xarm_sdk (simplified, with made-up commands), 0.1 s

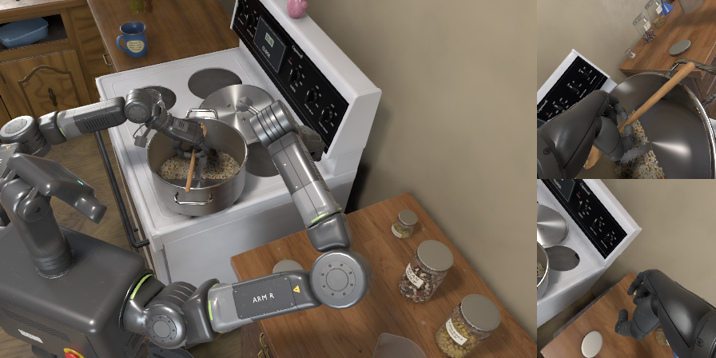R 425 -329 340, 0 0 -100, 91 -42 0, 17, tips 17 24 107, 17 70 108, 6 44 74, -10 40 66, -22 39 60. L 513 -20 147, 12 -15 -98, -28 95 -17, 1, tips 20 -34 106, 19 -55 107, 6 -45 63, -10 -43 56, -22 -42 50. Camera -290 -473 1112, 63 18 -76, 34 -94 6
right.set_servo_cartesian([424.7, -328.8, 340.2, 179.8, 0.1, 65.0])
right.set_gripper_position(154)
right.move_thumb(17.4, 24.1, 106.7)
right.move_index(17.0, 69.6, 107.6)
right.move_middle(6.5, 43.6, 74.3)
right.move_ring(-10.1, 40.4, 65.8)
right.move_little(-21.6, 39.0, 59.8)
left.set_servo_cartesian([513.4, -20.5, 146.7, -169.9, 4.2, -163.0])
left.set_gripper_position(6)
left.move_thumb(19.9, -34.2, 106.2)
left.move_index(19.2, -55.0, 107.4)
left.move_middle(6.2, -44.6, 62.8)
left.move_ring(-10.3, -42.9, 56.0)
left.move_little(-22.0, -41.8, 50.5)

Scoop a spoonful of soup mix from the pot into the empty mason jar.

right.set_servo_cartesian([425.0, -328.7, 340.0, 179.8, 0.1, 65.0])
right.set_gripper_position(150)
right.move_thumb(17.4, 24.2, 106.7)
right.move_index(16.7, 70.2, 107.5)
right.move_middle(6.5, 43.6, 74.4)
right.move_ring(-10.1, 40.3, 65.8)
right.move_little(-21.4, 39.1, 59.9)
left.set_servo_cartesian([518.3, 3.0, 163.0, -169.7, 8.5, -159.9])
left.set_gripper_position(0)
left.move_thumb(18.9, -42.2, 103.2)
left.move_index(20.6, -46.7, 102.5)
left.move_middle(6.2, -44.7, 62.8)
left.move_ring(-10.6, -42.3, 55.8)
left.move_little(-21.6, -41.8, 50.4)
